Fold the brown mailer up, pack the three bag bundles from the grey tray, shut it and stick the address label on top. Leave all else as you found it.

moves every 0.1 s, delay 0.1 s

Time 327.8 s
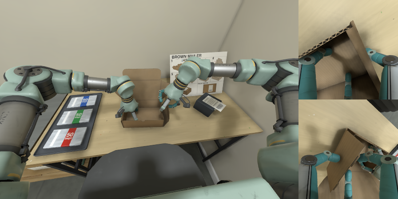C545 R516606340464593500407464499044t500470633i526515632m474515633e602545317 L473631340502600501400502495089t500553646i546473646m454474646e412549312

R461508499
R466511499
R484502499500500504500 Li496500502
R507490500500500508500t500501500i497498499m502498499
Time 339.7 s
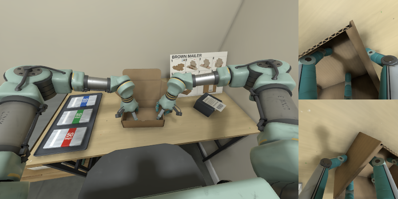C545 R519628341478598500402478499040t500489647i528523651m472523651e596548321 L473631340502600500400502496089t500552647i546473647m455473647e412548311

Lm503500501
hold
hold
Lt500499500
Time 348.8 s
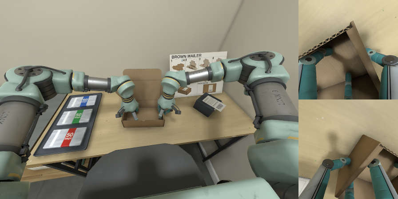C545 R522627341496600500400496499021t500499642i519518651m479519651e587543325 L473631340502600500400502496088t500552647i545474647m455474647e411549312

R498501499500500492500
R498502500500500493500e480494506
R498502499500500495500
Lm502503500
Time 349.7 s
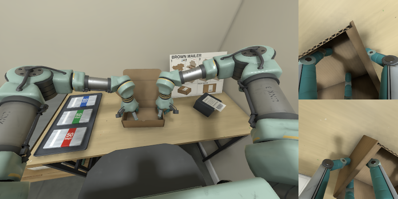C545 R522627341505600501400505499022t500498642i519519651m480520651e581540326 L473631340502600500400502496088t500552647i545474646m455474646e412549312

Rt500501500i512507501m487507501
Rt500501499i514507501m485507501
Ri512506500m489506500 Lt500500499i499504501
Ri507504500m495503500
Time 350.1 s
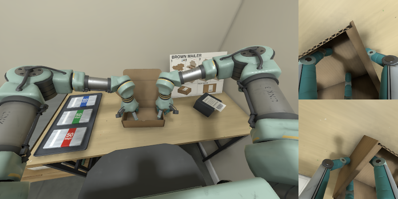C545 R522628341505600500400505499047t500497643i535528652m463528652e581540326 L473631340502600500400502496088t500552647i545474646m455474646e412549312

Rm500501500
Rm502499500
Ri499500500 Lt500500501
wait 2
Rt500472505i517502495m481504495
Rt500459504i514500495m484502495
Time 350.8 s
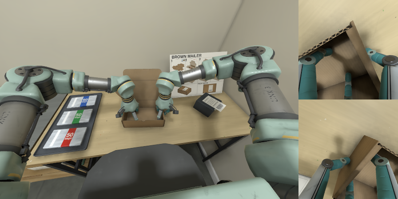C545 R522628341505600500400505499049t500496643i537530652m463529652e581540326 L473631340502600500400502496089t500553647i545474646m455474646e412549312

Ri510499495m488501495
Ri497496497m501497497
Ri492494499m507495499
Ri491494500m509494500
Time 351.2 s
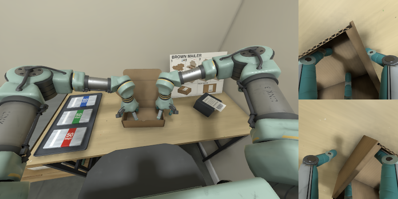C545 R522628341505600500400505499087t500457647i547527646m451529647e581540326 L473631340502600500400502496089t500553647i545474646m455474646e412549312

Ri495497501m509495500
R499499500i496498500m504498500
Ri499500500m501500500
Rt500499500i499499500m502499500
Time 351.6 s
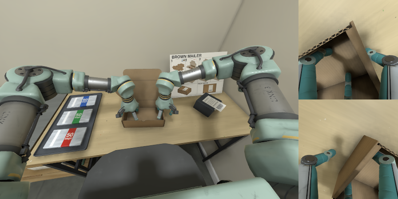C545 R522628341505600500400505499075t500455647i540523647m460523647e581540326 L473631340502600500400502496089t500553647i545474646m455474646e412549312

hold
Lm500502502
Li500505502
hold
R499497499
R498492499500500502500 Lm500502501
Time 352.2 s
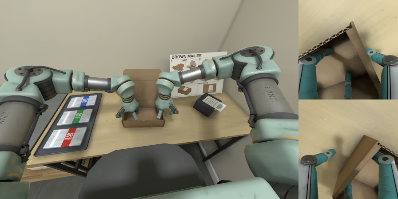C545 R522628341505600500400505499074t500455647i539522647m461523647e581540326 L473631340503600501400503496088t500553647i545474647m455474647e412549312

R498484498500500503500
R498476498500500504500 Li500504501m499502500
R498468498500500503500
R499461499
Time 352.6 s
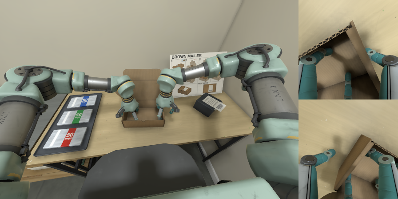C545 R521619341501600501400501499074t500455647i539522647m461523647e584537325 L473631340503600500400503496088t500553647i545474647m455474647e412549312

R503463499499500501500
R510473500 Li500504500
R512487500 Lm499502500
R509499500
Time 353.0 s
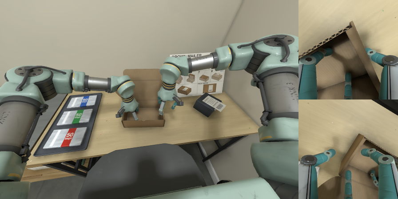C545 R524611341500600500400500499074t500455647i539522647m461523647e588531322 L473631340502600500400502496089t500553647i545474646m455474646e412549312

R504506499
R500510499 Lm499502501
R499510500
R499509500 Li500505502
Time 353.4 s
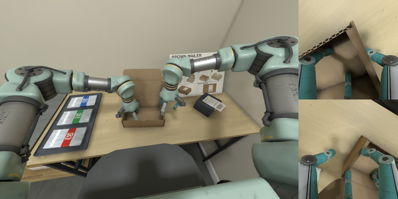C545 R525613341500600500400500499074t500455647i540522647m461522646e589533322 L473631340502600501400502496089t500553647i545474646m455474646e412549312

R499509500
R500511499i499501500
R500511500500500499500
Ri498501501
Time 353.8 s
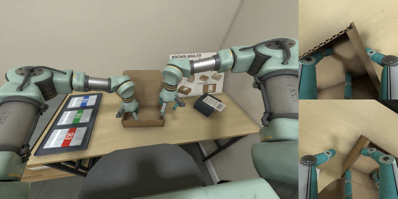C545 R524614342499600500400499499074t500455647i540522645m461522646e589534322 L473631340502600500400502496089t500553647i545474646m454474646e412549312

hold
R501510499i498502502
Ri497502502m499501502 Li502505502
hold
Rm499502502
Ri497503503 Li502505501
R501508499t500492500i504507503m492506502
